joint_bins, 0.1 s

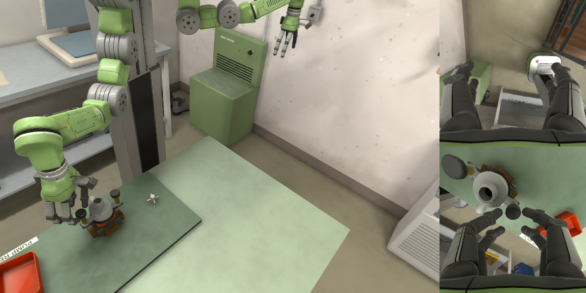R joints 65 6 29 79 118 150 114, 265 -595 122, 0 0 -100, 48 -88 0, 32, tips 19 -24 147, 18 24 147, -18 23 146, -18 -23 147. L joints 39 -7 94 31 108 162 158, 418 474 288, 0 0 -100, 0 -100 0, 126, tips 18 74 147, 18 -74 147, -18 -74 147, -18 74 147. Torso joints 804. Base. Camera 775 -781 745, -35 67 -65, 85 52 8

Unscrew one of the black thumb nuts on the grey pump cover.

127 129 121 136 123 134 168 65 128 128 128 128 128 128 128 128 128 128 128 128 128 128 128 128 128 128 128 255 128 128 128 128 128 128 128 128 128 128 128 128 128 128 128 128
